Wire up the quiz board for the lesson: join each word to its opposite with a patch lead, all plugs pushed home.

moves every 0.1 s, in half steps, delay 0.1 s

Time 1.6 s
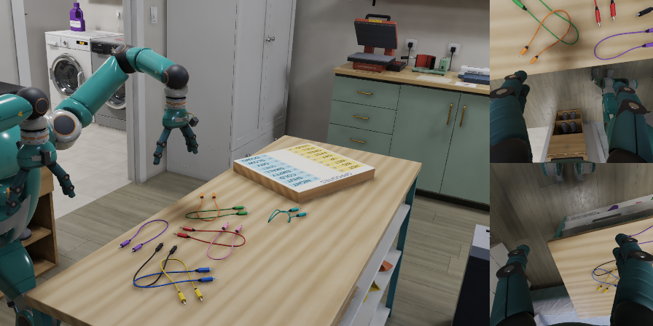C521 R389635516500600500561500579126t500425646i512574647m488574647e348587453 L457632601501600500438500421126t500575645i512426647m488426647e408573658

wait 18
Rt500501500i500499500m500499500 Lt500499500i500501500m500501500
Rt500509500i500491500m500491500 Lt500491500i500509500m500509500
Rt500512500i500488500m500488500 Lt500488500i500512500m500512500
Rt500511500i500489500m500489500 Lt500489500i500511500m500511500
Rt500508499i500490499m500490499 Lt500491500i500511500m500511500
Rt500507500i500489500m500489500 Lt500493500i500511500m500511500
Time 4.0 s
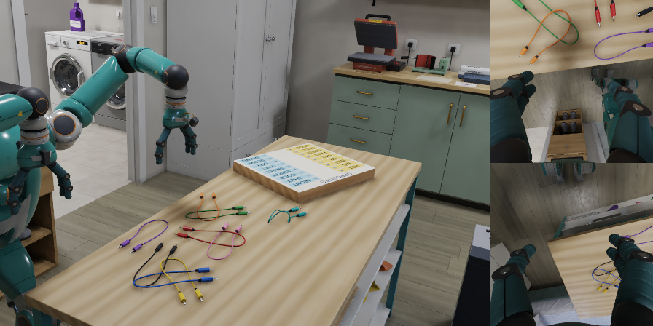C521 R389635516500600500561500579109t500436646i512562647m488562647e348587453 L457632601501600500438500421110t500564646i512437647m488437647e408573658

Rt500506500i500489500m500489500 Lt500494500i500511500m500511500
Rt500506500i500488500m500488500 Lt500494500i500511500m500511500
Rt500507500i500489497m500489497 Lt500494499i500511497m500511497
Rt500507500i500489493m500489493 Lt500493499i500511493m500511493
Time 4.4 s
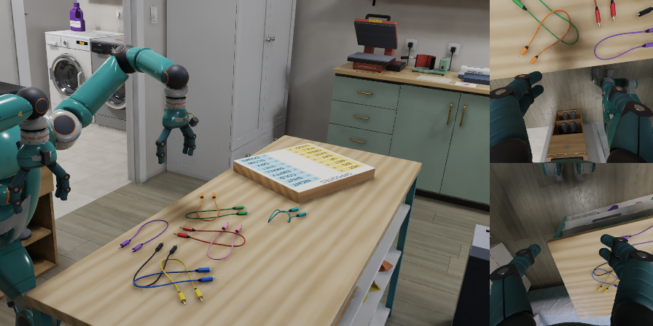C521 R389635516500600500561500579092t500443646i512552647m488552647e348587453 L457632601501600500438500421092t500557646i512448647m488448647e408573658

Rt500508500i500488487m500488487 Lt500492500i500512488m500512488
Rt500509497i500488486m500488486 Lt500491498i500512486m500512486
Rt500509494i500489490m500489490 Lt500491495i500511490m500511490
Rt500509491i500490495m500490495 Lt500491491i500511495m500511495
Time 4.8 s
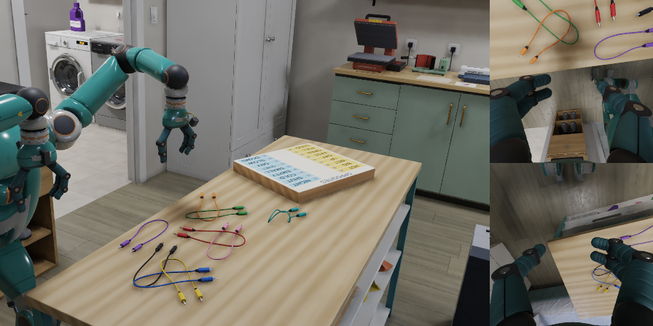C521 R389635516500600500561500579064t500453645i512534635m488534635e348587453 L457632601501600500438500421065t500547645i512465636m488465636e408573658

Rt500510488i500492499m500492499 Lt500490488i500509498m500509498
Rt500511489 Lt500489488i500506499m500506499
Rt500510492 Lt500490492
Rt500507497 Lt500493496i500501500m500501500
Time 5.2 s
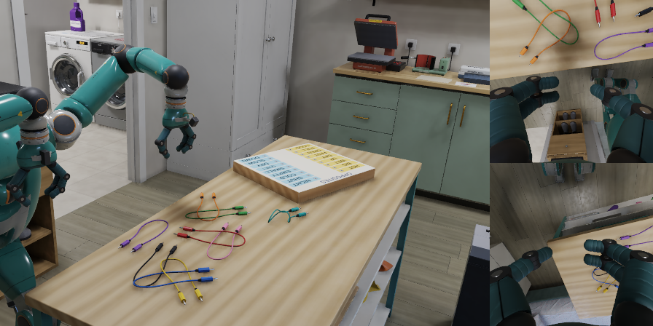C521 R389635516500600500561500579041t500466633i512524631m488524631e348587453 L457632601501600500438500421041t500534633i512476631m488476631e408573658

Rt500506499 Lt500494499
Rt500505500 Lt500495500
hold
hold
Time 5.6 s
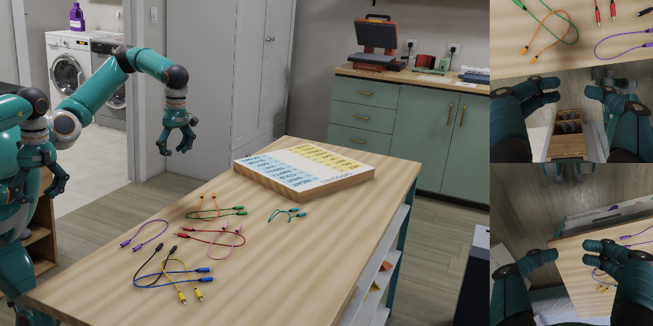C521 R389635516500600500561500579032t500474629i512523631m488523631e348587453 L457632601501600500438500421032t500526629i512477630m488477630e408573658

R500498500 L500498500
R500486500e510514499 L500486500e500490502
R500468500e516516502 L500468500e499476506
R500454500498500498500e515506506 L500454500498500498500e501468508
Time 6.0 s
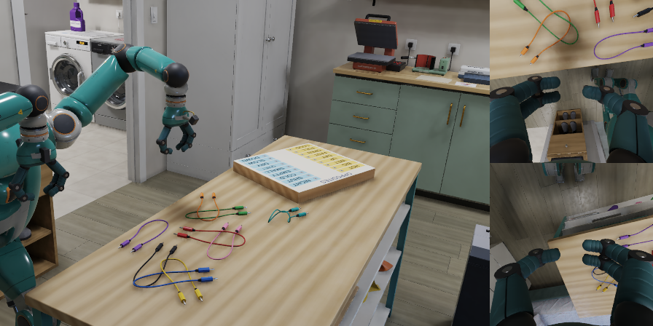C521 R389632516500600500561500579030t500476629i512523631m488523631e349588453 L456629601501600499439500421030t500524629i512477630m488477630e408572659

R498450502e511494508 L498450500e503466508
R500454502e507488509 L498452500500500500500e507468505
R500464500e505490509 L500464500e512472504
R500484498502500502500e503502504 L502486500502500502500e514480504
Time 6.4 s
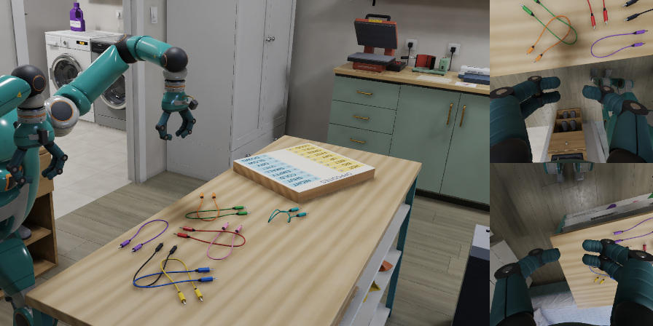C521 R389622516501600500561499579030t500476629i512523631m488523631e351587455 L456620601502600499438500421030t500524629i512477630m488477630e409565660

R502500498e504514503 L502500500
hold
hold
L500496500
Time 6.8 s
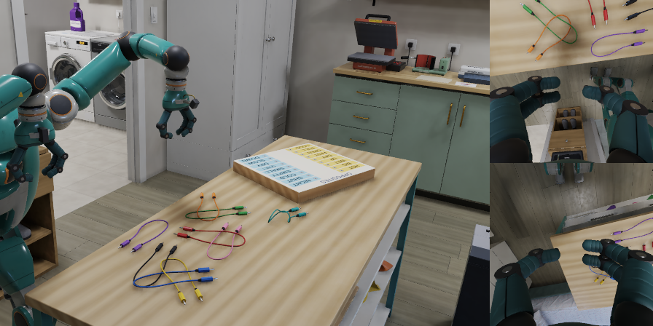C521 R389621516500600501561499579030t500476629i512523631m488523631e352589455 L457618601501600500438500421030t500524629i512477630m488477630e411563660

hold
L500500498
L497500494498500502500
L494500485494500501500
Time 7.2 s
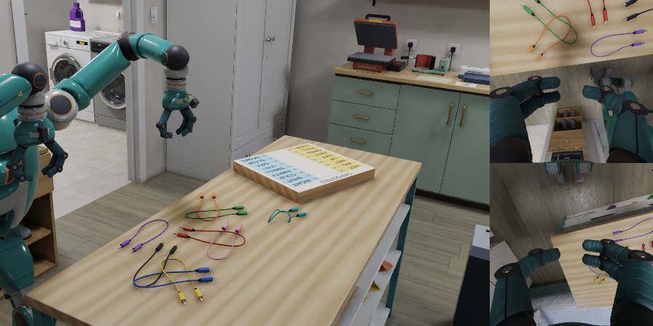C521 R389621516500600501561499579030t500476629i512523631m488523631e352588455 L456618601501600499438500421030t500524629i512477630m488477630e411563660

L490500472488502502500e498498500
L485500462481502504500e496496499
L480498451477502505500e498498500
L476496440473502507500
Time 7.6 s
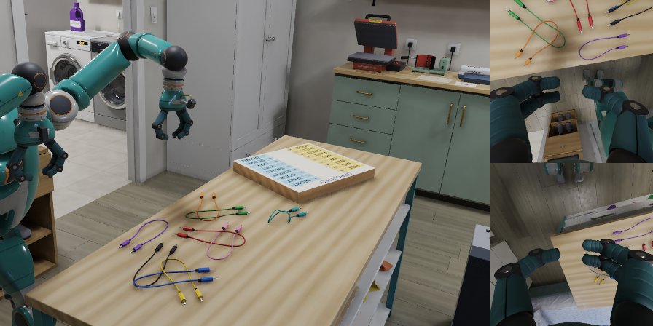C521 R389621516500600501561499579030t500476629i512523631m488523631e352588455 L454618594498599489438490422030t500524629i512477630m488477630e411563660

L471494430469500508500e500500500
L466488421464498511500e498496498
L463480416460496513500e496496499
L459470412456494514500e496498501
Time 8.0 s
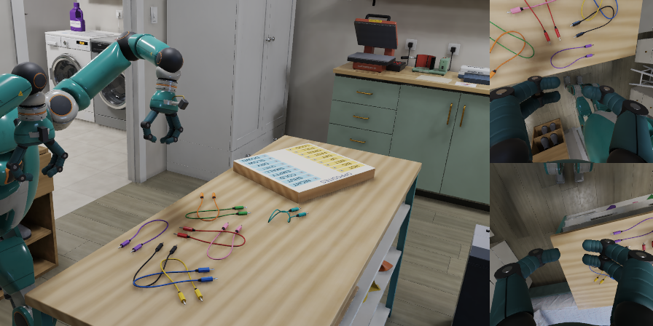C521 R389621516500600501561499579030t500476629i512523631m488523631e352588455 L447616577492593466439468427030t500524629i512477630m488477630e411563660

L458460408452492516500e496498501
L460452408451488520500e498498502
L463444410451484522500e498500502
L467436413450478526500e498500502
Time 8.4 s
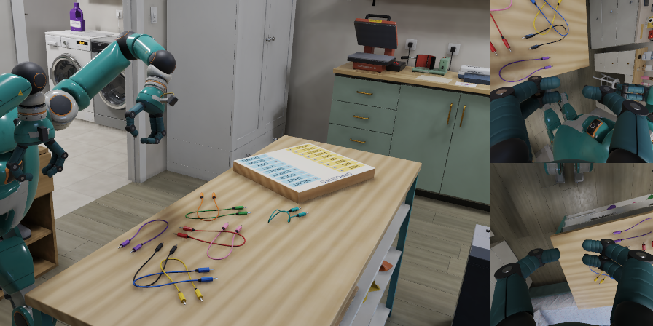C521 R389621516500600501561499579030t500476629i512523631m488523631e352588455 L439608560485578439448441438030t500524629i512477630m488477630e411562660

L474432420450474530500e498500502
L487428428451470532500e498500502
L500432439455464532500e498500502
L512436451459458537500e498500502
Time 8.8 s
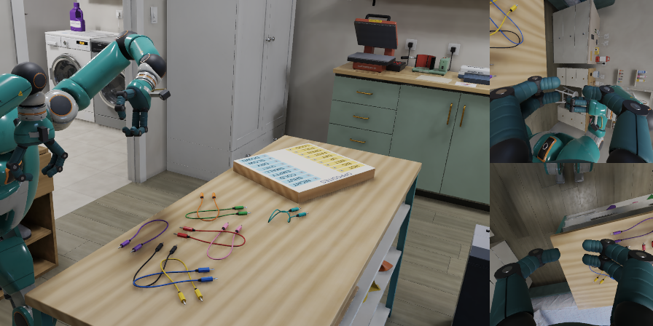C521 R389621516500600501561499579030t500476629i512523631m488523631e352588455 L433593542486547413474413457030t500524629i512477630m488477630e410562660

L523446463465454540500e500500502
L535464476470452540500e502502502
L544480490476448543500
L552496505482446546500
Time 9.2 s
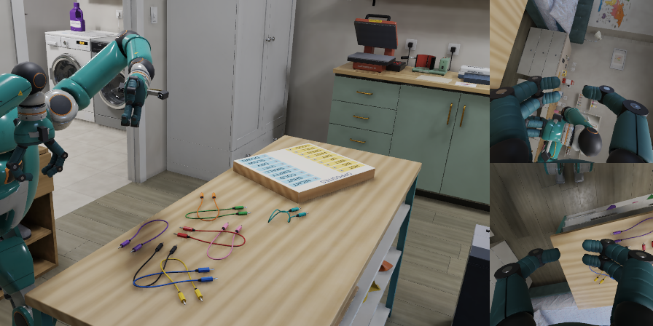C521 R389621516500600501561499579030t500476629i512523631m488523631e352588455 L440581533511519403516403483030t500524629i512477630m488477630e410562660

L562506516483444550500e510514503
L579508527478440558500e524532505
L587514532475440565500e536544503
L580524533474442571500e541548497
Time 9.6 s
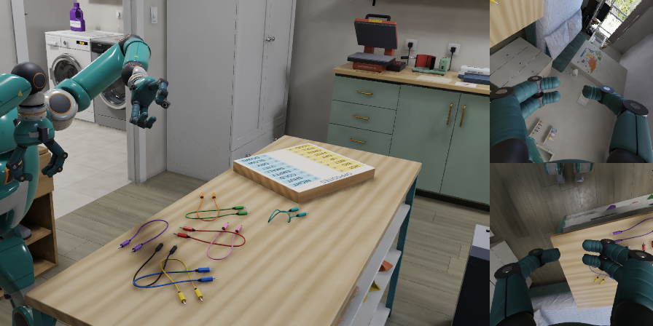C521 R389621516500600501561499579030t500476629i512523631m488523631e352588455 L453581536540516410551414507030t500524629i512477630m488477630e412565661

L565540531480446572500e544548490
L545556528487450571500e545546484
L523568523493456570500
L504574519499462566500
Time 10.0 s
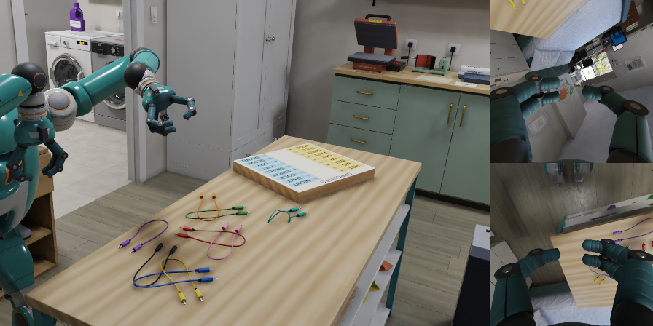C521 R389621516500600501561499579030t500476629i512523631m488523631e352588455 L468592544562535430578460548030t500524629i512477630m488477630e421575659

L488574517506466561500e540532471
L474570515511470558500e539528467
L462562513515474552500e537524463
L454558514520478547500e534516460
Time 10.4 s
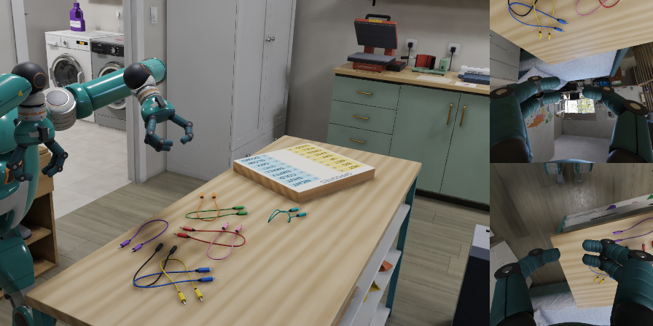C521 R389621516500600501561499579030t500476629i512523631m488523631e352588455 L465606547556562444576490564030t500524629i512477630m488477630e429582654

L450548516521482541500
L449538518522486535500
L453530518522488531500
L457522517523492527500
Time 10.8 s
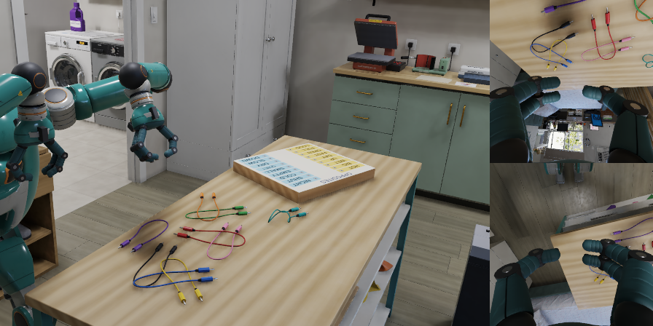C521 R389621516500600501561499579030t500476629i512523631m488523631e352588455 L453618552537586464566503575030t500524629i512477630m488477630e435585646

L461516517521494521500e516502472
L466512516518494516500e511498477
L472508514514496514500e508500483
L478506511513498510500e508502485
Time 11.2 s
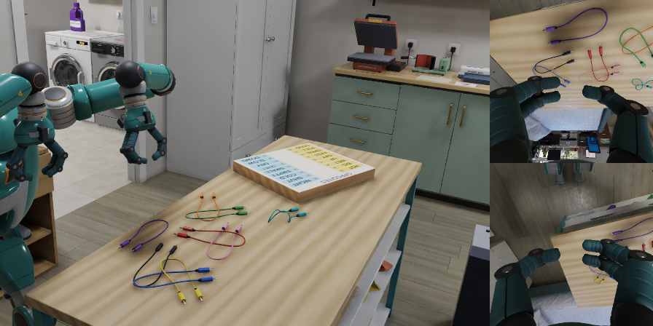C521 R389621516500600501561499579030t500476629i512523631m488523631e352588455 L446622555526594477562502578030t500524629i512477630m488477630e439586640

L485502506509500507500e506500487
L492500503505500505500
hold
hold
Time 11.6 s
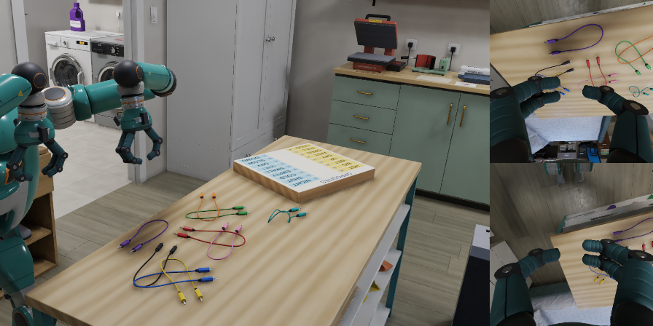C521 R389621516500600501561499579030t500476629i512523631m488523631e352588455 L442623557520597484562500579030t500524629i512477630m488477630e440586638

hold
R494492487500494502500t500499500i500499500m500499500e485482490
R488486472500484502500t500504498i500495498m500495498e470470480
R478488451502470500500t500502500i500497500m500497500e448468465
R470494434502456502500t500505498i500496498m500496498e431472455
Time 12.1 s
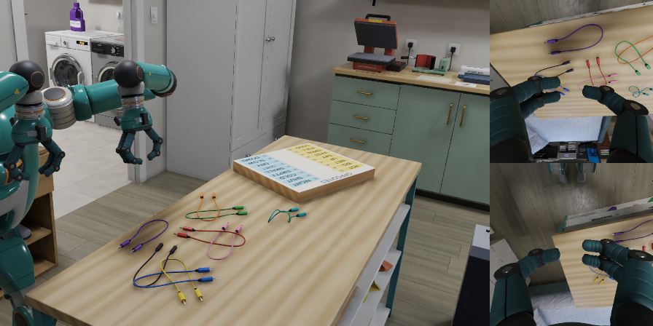C521 R388620514499600500558500581030t500476629i512522631m488522631e349585453 L442623557520597484562500579030t500524629i512477630m488477630e440586638

R468500423502444502500t500511495i500491496m500491496e420472451
R468506421502436502500t500501500i500499500m500499500e415472458
R470510423504432503500t500504499i500495499m500495499e420486463
R473508428504432503500t500495504i500504503m500504503e435506469
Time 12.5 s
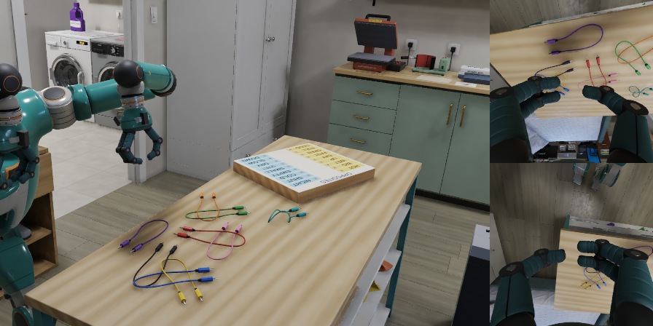C521 R381619497498600501521499598013t500485626i512515628m488515628e332579443 L442623557520597484562500579030t500524629i512477630m488477630e440586638

R473504428504432503500e441510474
R473500428504430503500i500504502m500504502e442502480
R471498428504430501500e438502482
R469502425504432501500
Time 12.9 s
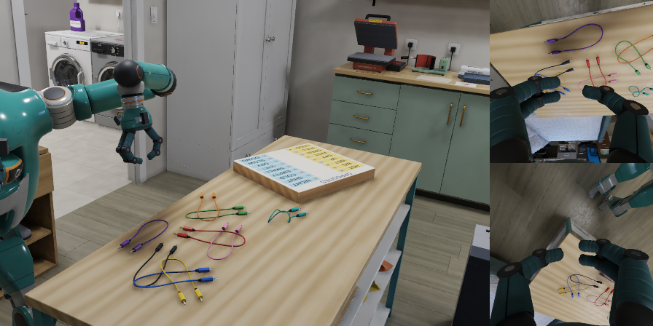C521 R375620481496600503470496595021t500480630i512518630m488518630e318580438 L442622557520597484562500579030t500524629i512477630m488477630e440585638

R469500425504436501500
R469504427504442503500e445502491
R470508436504454501500e448496495
R475508446502464500500e456500496
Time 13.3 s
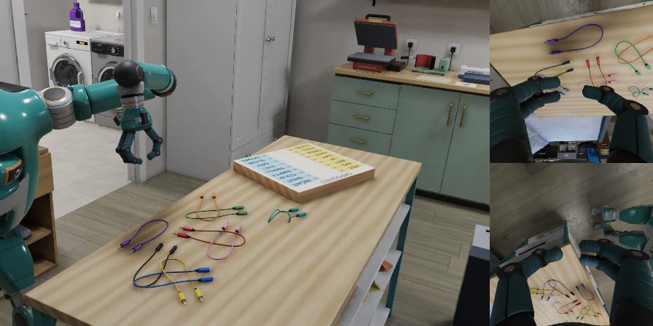C521 R369621465494600505430492571022t500480630i512519631m488519631e305582435 L442622557520597484562500579030t500524629i512477630m488477630e440586638

R483510461500476500500
R493508479500488500500
R497506492
hold
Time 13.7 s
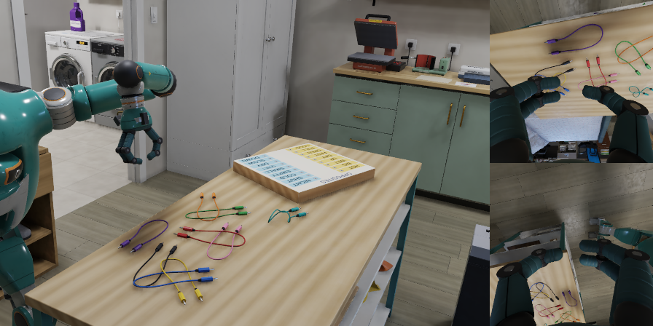C521 R365622456493600505418492556022t500480630i512519631m488519631e299582434 L442623557520597484562500579030t500524629i512477630m488477630e440586638

R500500500
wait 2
B500502500
B500505501
B501508502
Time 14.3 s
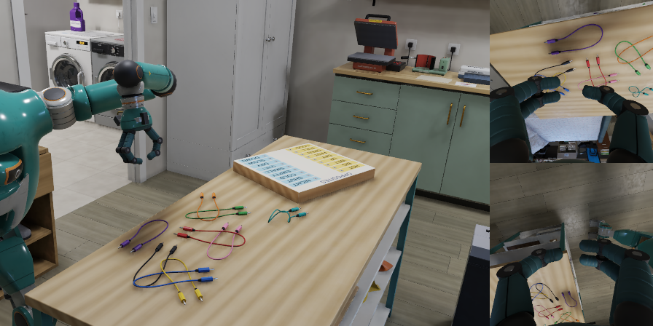C521 R365623456493600505418492556022t500480630i512519631m488519631e299582434 L442623557520597484562500579030t500524629i512477630m488477630e440586638

B501512503
B501516504
B501519505
B502521505
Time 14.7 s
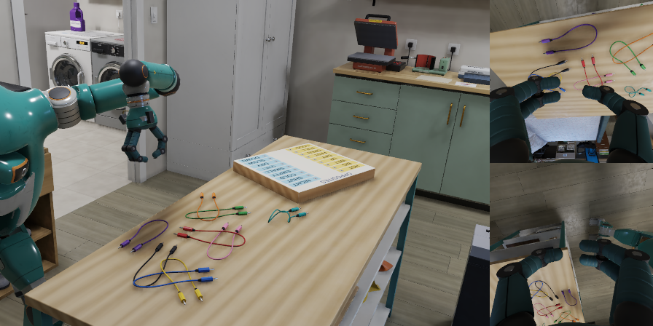C521 R369623460493600505417492556022t500480630i512519631m488519631e303582438 L445623562520597484561500579030t500524629i512477630m488477630e443586643

B502524506
B502527506
B502530507
B502532508
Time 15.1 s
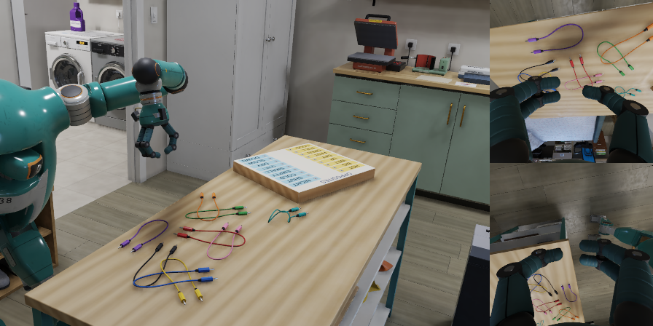C521 R377623467493600505416492554022t500480630i512519631m488519631e312582445 L451623570521597485560500580030t500524629i512477630m488477630e449586652

B502534508
B502535508
B503536509
B503537509
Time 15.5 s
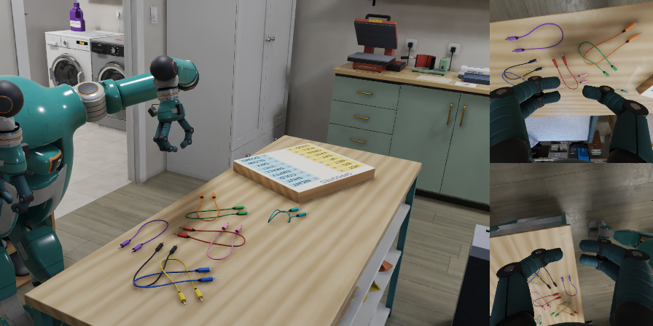C521 R390623481493600504415492552022t500480630i512519631m488519631e325582456 L462623586521597485558500582030t500524629i512477630m488477630e457586667

B503539509
B502539509
B502538509
B502538509
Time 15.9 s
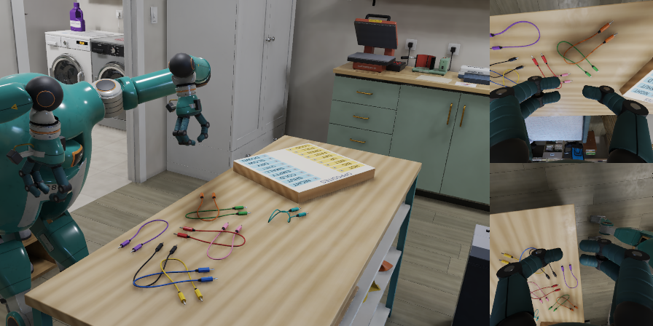C521 R404623496493600504414492550022t500480630i512519631m488519631e339582469 L473623603521597486555500583030t500524629i512477630m488477630e465586683

B503538509
B503538509
B503536509
B502535509
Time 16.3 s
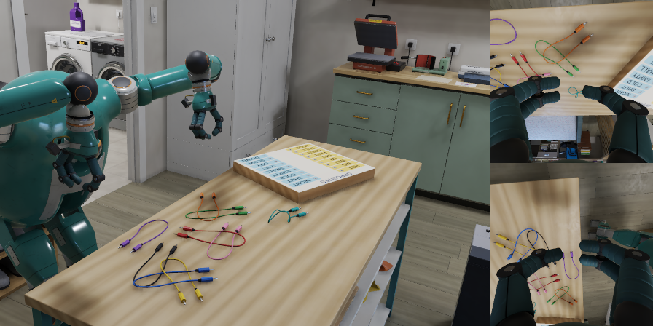C521 R417623511493600504412492547022t500480630i512519631m488519631e353582482 L483623620522597486553500585030t500524629i512477630m488477630e473586700

B502533508
B502531507
B502529507
B502527507
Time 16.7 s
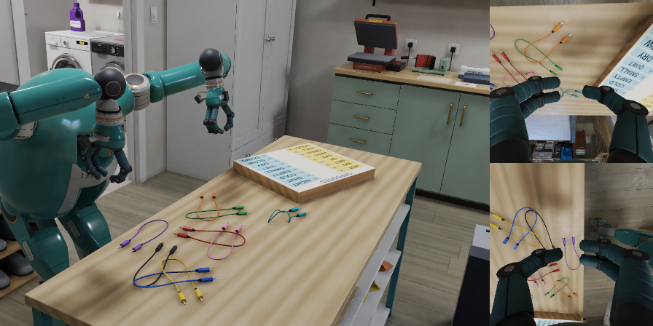C521 R427623523492600504411492545022t500480630i512519631m488519631e365582494 L490623633522597487551500586030t500524629i512477630m488477630e479586714

B502524506
B501521505
B501517504
B501514503
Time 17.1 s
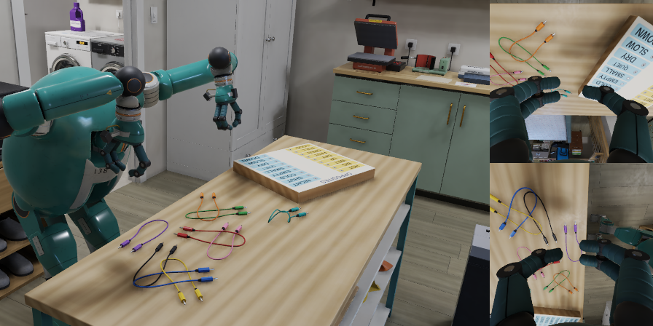C521 R436623535492600503410492543022t500480630i512519631m488519631e374582503 L498623646522597487549500587030t500524629i512477630m488477630e484586725

B501511502
B501508502
hold
hold
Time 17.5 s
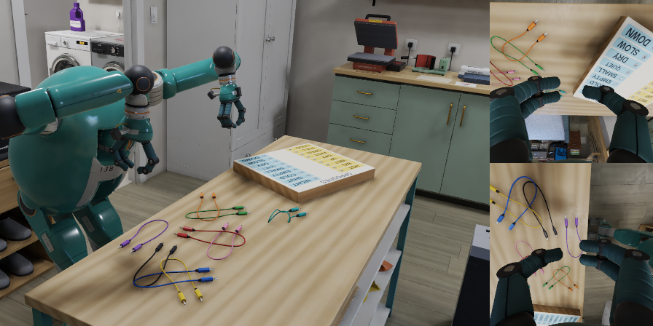C521 R440623540492600503410492543022t500480630i512519631m488519631e378582507 L500623651522597487549500587030t500524629i512477630m488477630e486586731

hold
hold
hold
R502516500
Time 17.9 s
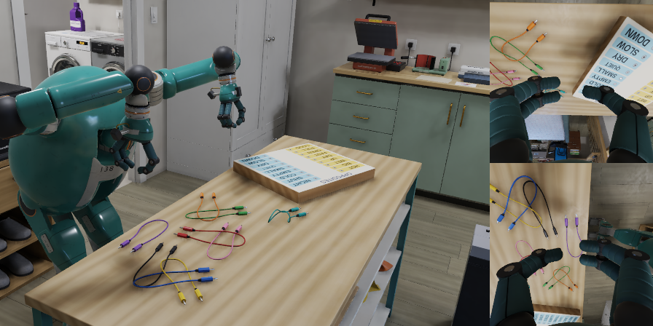C521 R440623539492600503410492543022t500480630i512519631m488519631e378582507 L500622651522597487549500587030t500524629i512477630m488477630e486586731

R500538500
R500564500
R502584500
R502596500500498500500
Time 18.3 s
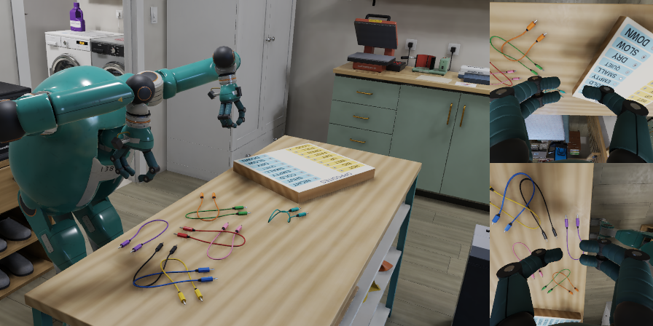C521 R440628540492600503410492543022t500480630i512519631m488519631e377585506 L500623651522597487549500587030t500524629i512477630m488477630e486586731

R500596500
R500596500500498500500e501530496
R500594500
R500588500
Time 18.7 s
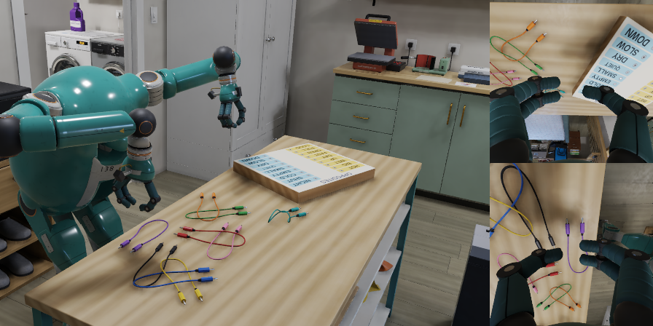C521 R440649540492600503410491542022t500480630i512519631m488519631e377593505 L500623651522597487549500587030t500524629i512477630m488477630e486586731

R500578500
R500558500
R500536498
R500516500
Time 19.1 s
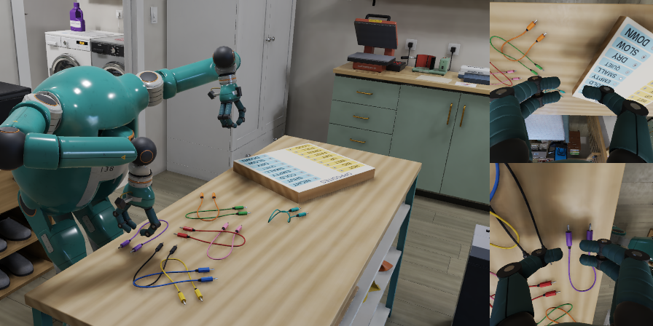C521 R440668540492600504409491542022t500480630i512519631m488519631e378600505 L500623651522597487549500587030t500524629i512477630m488477630e486586731

R500504500500498500500
hold
hold
hold
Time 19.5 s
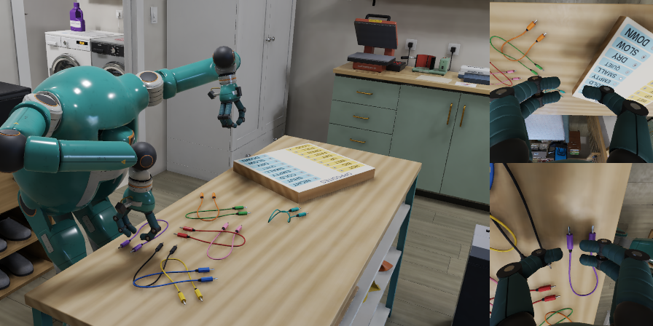C521 R440670540492600503409491541022t500480630i512519631m488519631e378601505 L500623651522597487549500587030t500524629i512477630m488477630e486586731

R500518502500502500500
R499534504
R499536504
R500530502
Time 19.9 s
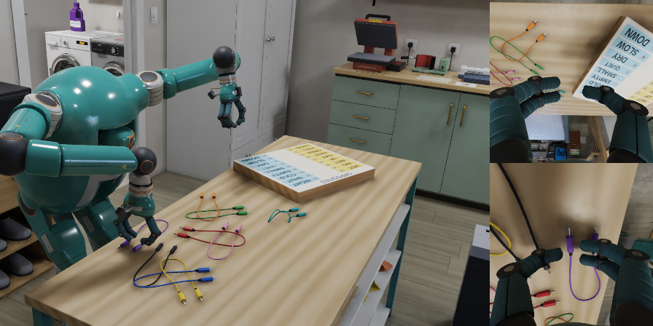C521 R440675540492600504409491542022t500480630i512519631m488519631e379603505 L500623651522597487549500587030t500524629i512477630m488477630e486586731

R500524502
R500518500
R500514500
R500514500
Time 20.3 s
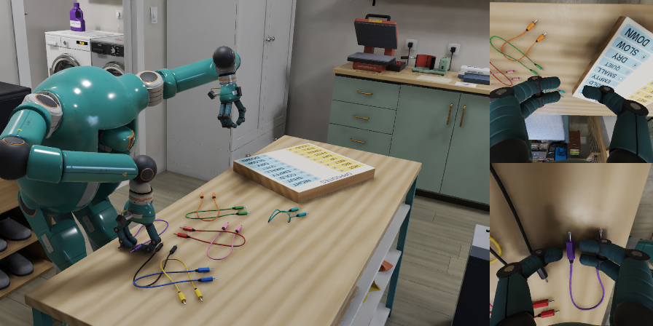C521 R440679540492600504409491542022t500480630i512519631m488519631e379606505 L500623651522597487549500587030t500524629i512477630m488477630e486586731

hold
hold
hold
hold
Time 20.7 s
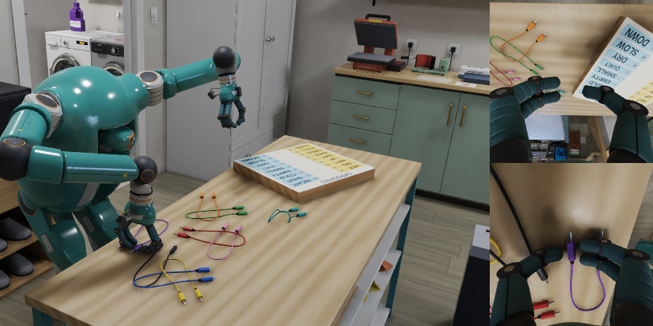C521 R441680540492600504409491541022t500480630i512519630m488519630e380606505 L500623651522597487549500587030t500524629i512477630m488477630e486586731

R498506500t500506500i500495500m500496500
R498504500
Rm500496500
R500504500t500503500i500496501m500496501
Rt500502500i500496501m500496501
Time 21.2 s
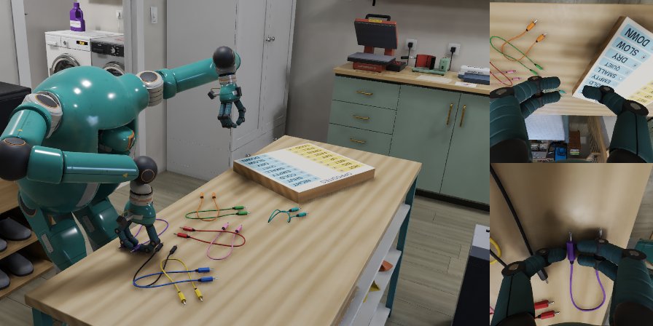C521 R441679540491600504410491541013t500485630i512515630m488515630e380606505 L500623651522597487549500587030t500524629i512477630m488477630e486586731

Rt500503500i500495501m500496501
Rt500503500i500495500m500495500
Rt500499500i500499500m500501500
Rt500502498i500498499m500498499
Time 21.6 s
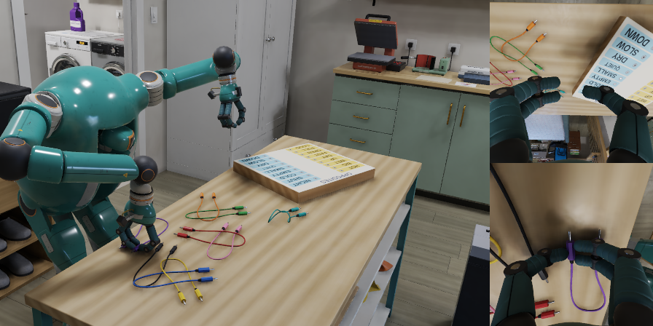C521 R441679540492600504409491542007t500487630i512511631m488511631e380606505 L500623651522597487549500587030t500524629i512477630m488477630e486586731

R498504500i500499498m500499499
R498496500t500504498i500498499m500497500
R498482500500502498500e496482499
R498450500501514494500m500498499
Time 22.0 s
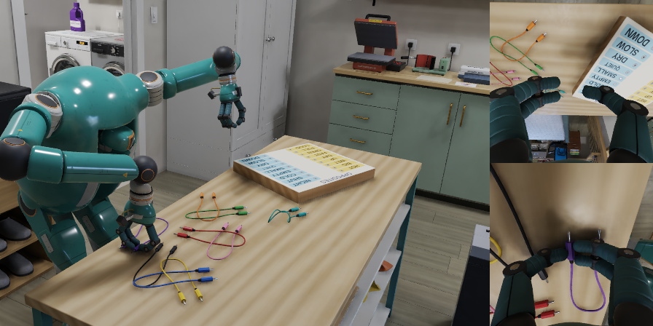C521 R440679540492600504409491542007t500487629i512511630m488511630e379606505 L500623651522597487549500587030t500524629i512477630m488477630e486586731

R496420501504528488500t500504498i500497499m500497498
R489394505509542481500i500496499
R485374508513552478500t500505497i500496498m500496498
R478364511517560476500i500495498
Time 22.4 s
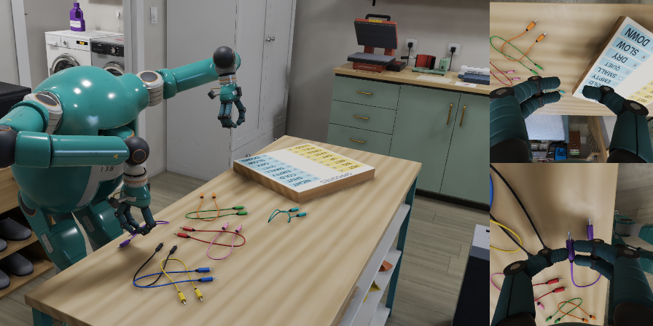C521 R440667541499600506416495554006t500487629i512511630m488511630e371597504 L500623651522597487549500587030t500524629i512477630m488477630e486586731

R472366516523566477500
R467364518529570476500t500507496m500495497
R465362518535574476500
R465362518543574477500t500508496i500494497m500494497
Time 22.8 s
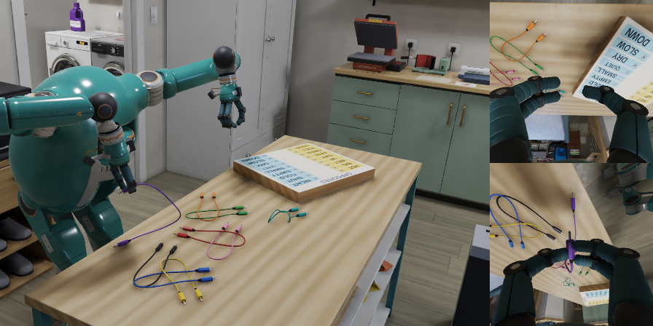C521 R434634544525595517455496589006t500487630i512510631m488510630e350583507 L500623651522597487549500587030t500524629i512477630m488477630e486586731

R467364518549570478500
R474366517553568481500t500509495i500493497m500493497e411480549
R480372515557562483500e432494539
R502384518558554486500t500510494i500491496m500492496
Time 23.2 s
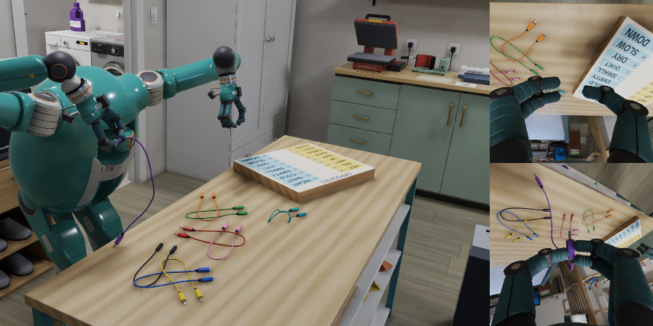C521 R428603548552581527504467594006t500488630i512510631m488511631e326575518 L500623651522597487549500587030t500524629i512477630m488477630e486586731

R527392522556550487500
R555406529554542491500t500511493i500490495m500491495
R572420536547534492500
R581442541537524493500t500512492i500490494m500490494
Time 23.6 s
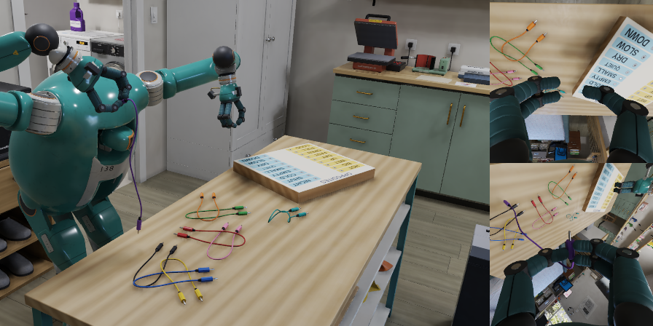C521 R433579553570563534530431566006t500488630i512510631m488510631e326574518 L500622651522597487549500587030t500524629i512477630m488477630e486586731

R587462544527516495500
R596480549515508496500t500513491i500489494m500489494e634510463
R602494552e638502480
R600500552t500514490i500488493m500489493e634498495
